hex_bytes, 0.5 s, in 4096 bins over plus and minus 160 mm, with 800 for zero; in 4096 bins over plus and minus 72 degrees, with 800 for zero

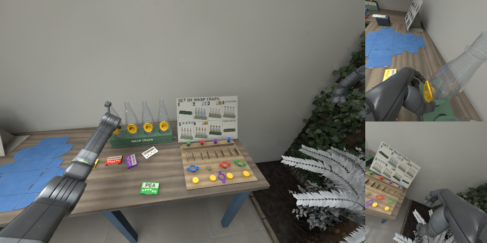R 440 164 295, 0 100 0, 9 0 100, 52, tips 15 13 124, 24 80 125, 7 80 125, -10 40 66, -21 39 59. L -416 503 603, 8 73 68, 97 -22 12, 34, tips 16 -14 124, 15 -80 125, 6 -45 63, -10 -43 56, -22 -41 51. Base. Head 0 36. Camera 645, 0 59 81, 100 0 0

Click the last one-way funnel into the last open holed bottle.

8008008008008008007648008008008008008008008008008008008008008008007F17F5812800800800CF17ED801801800800800800800800800800800800800800800800800800800
